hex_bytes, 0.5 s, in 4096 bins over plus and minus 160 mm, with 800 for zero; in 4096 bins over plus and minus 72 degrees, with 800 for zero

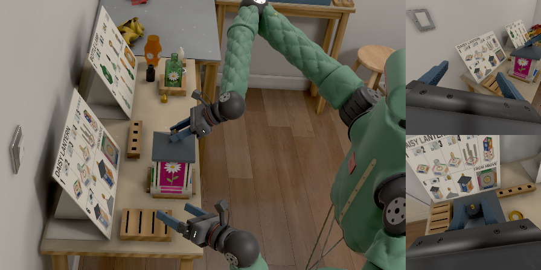R 9 1142 1409, -81 59 -2, -2 0 100, 35. L 24 1077 1010, -78 11 62, 60 43 67, 110. Camera 2115, 6 63 78, 100 -9 0

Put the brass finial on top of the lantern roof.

8A98047838008008009E57FF801805800800800000
